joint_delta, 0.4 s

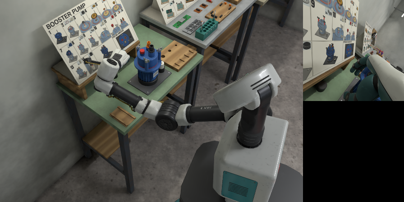R joints 62 -5 56 -62 -91 75, 673 -333 939, 18 -36 -92, 11 -92 38, 48, tips 15 15 124, 24 78 125, 7 78 126, -10 40 66, -21 39 60. Torso joints 232. Base. Camera 96 511 1898, 27 -57 -77, -90 -43 0

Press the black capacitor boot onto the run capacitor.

R464511516602516675501t500500500i500500500m500500500r500500500l500500500 B500500500
